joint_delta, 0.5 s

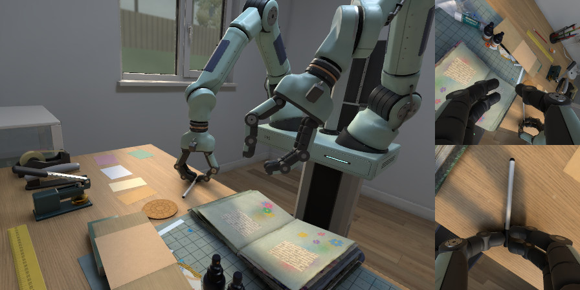R joints -30 55 -35 101 5 39 40, 598 -160 5, 0 0 -100, 57 -82 0, 5, tips 0 -16 159, 15 12 160, -15 12 160. L joints -28 32 -34 101 19 34 97, 697 168 218, 42 -27 -87, 53 -71 47, 30, tips 0 27 177, 15 -26 178, -15 -25 178. Torso joints 453. Camera 1084 442 382, -66 -69 -30, -74 67 8

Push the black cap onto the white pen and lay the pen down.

R500501500500500499500513t500495499i500508500m500508500 Lt500500500i500501500m500500500
